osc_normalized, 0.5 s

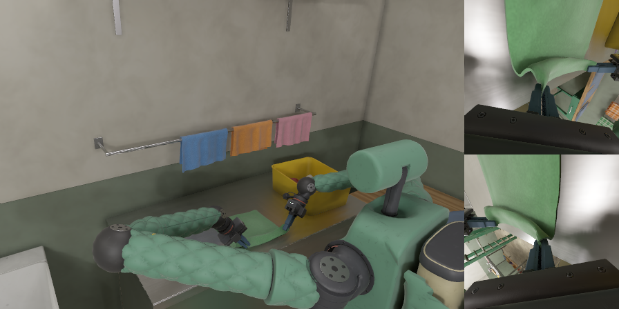R 548 -142 40, -7 64 -76, 7 -76 -65, 3. L 574 72 40, -23 -61 -76, -26 -72 65, 4. Base. Camera -270 881 948, 70 -59 -40, -64 -77 3

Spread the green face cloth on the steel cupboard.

[-0.104, 0.012, -0.082, -0.002, 0.013, 0.004, 1.00, -0.104, 0.013, -0.086, -0.004, 0.014, -0.003, 1.00, 0.000, 0.000, 0.000]
